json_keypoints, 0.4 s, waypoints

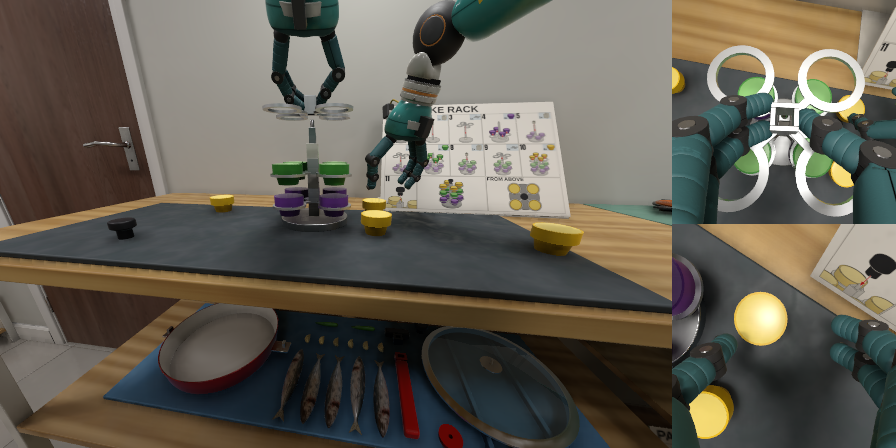R 648 -172 87, 34 12 -93, 35 -94 0, 70, tips 0 -44 146, 12 42 147, -12 43 146. L 615 -12 228, 63 -6 -78, -11 -99 -2, 16, tips 0 17 145, 12 -16 147, -12 -15 147. Camera 193 -10 142, 95 -10 -30, -11 -99 0
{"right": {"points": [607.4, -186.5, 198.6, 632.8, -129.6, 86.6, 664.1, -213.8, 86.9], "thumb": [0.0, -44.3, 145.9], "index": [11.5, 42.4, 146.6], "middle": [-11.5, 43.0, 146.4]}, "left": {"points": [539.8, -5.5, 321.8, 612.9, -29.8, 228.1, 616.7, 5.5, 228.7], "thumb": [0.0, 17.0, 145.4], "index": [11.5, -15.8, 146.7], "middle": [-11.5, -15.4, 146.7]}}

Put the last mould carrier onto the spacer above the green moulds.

{"right": {"points": [607.0, -186.6, 198.5, 632.2, -129.2, 86.6, 663.8, -214.2, 86.9], "thumb": [0.0, -44.6, 145.9], "index": [11.5, 42.7, 146.6], "middle": [-11.5, 43.6, 147.1]}, "left": {"points": [549.3, -5.8, 315.8, 623.4, -22.8, 222.4, 625.7, -2.0, 222.8], "thumb": [0.0, 8.1, 142.3], "index": [11.5, -9.5, 144.1], "middle": [-11.5, -8.4, 144.3]}}
